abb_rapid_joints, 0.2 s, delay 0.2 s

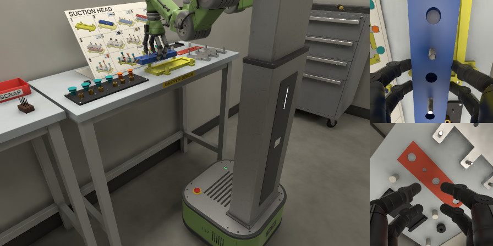R joints 3 -11 73 50 122 145 -18, 512 -221 957, 0 0 -100, -73 68 0, 27, tips 18 -22 146, 18 21 146, -18 21 146, -18 -21 146. L joints -14 -38 74 76 119 148 131, 395 124 931, 0 1 -100, -100 5 0, 50, tips 18 33 146, 18 -33 146, -18 -33 146, -18 33 146. Torso joints 759. Base. Camera -509 877 1258, 60 -62 -51, -72 -69 -2
T_ROB_R: MoveAbsJ [3.1,-11.1,72.7,49.7,122.4,144.6,-17.9], vmax, fine, tool0;
T_ROB_R: g_MoveTo 26.7;
T_ROB_R: Set_thumb [18.4,-21.7,146.2];
T_ROB_R: Set_index [18.4,21.1,146.5];
T_ROB_R: Set_middle [-18.4,21.1,146.5];
T_ROB_R: Set_ring [-18.4,-21.1,146.4];
T_ROB_L: MoveAbsJ [-13.8,-37.6,74.0,76.4,119.1,148.0,130.5], vmax, fine, tool0;
T_ROB_L: g_MoveTo 49.5;
T_ROB_L: Set_thumb [18.4,32.8,146.3];
T_ROB_L: Set_index [18.4,-32.7,146.3];
T_ROB_L: Set_middle [-18.4,-32.9,146.2];
T_ROB_L: Set_ring [-18.4,32.7,146.2];
Set_torso [758.6];
Set_base [0.0,0.0,0.0];

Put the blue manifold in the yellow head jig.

T_ROB_R: MoveAbsJ [3.1,-11.1,72.6,49.8,122.5,144.5,-17.8], vmax, fine, tool0;
T_ROB_R: g_MoveTo 27.1;
T_ROB_R: Set_thumb [18.4,-21.6,146.3];
T_ROB_R: Set_index [18.4,21.4,146.8];
T_ROB_R: Set_middle [-18.4,21.4,146.8];
T_ROB_R: Set_ring [-18.4,-21.5,146.8];
T_ROB_L: MoveAbsJ [-25.7,-32.7,63.2,81.6,121.0,146.2,147.3], vmax, fine, tool0;
T_ROB_L: g_MoveTo 34.2;
T_ROB_L: Set_thumb [18.4,9.8,139.3];
T_ROB_L: Set_index [18.4,1.3,134.2];
T_ROB_L: Set_middle [-18.4,1.2,134.2];
T_ROB_L: Set_ring [-18.4,-0.4,134.2];
Set_base [-0.2,0.2,0.0];
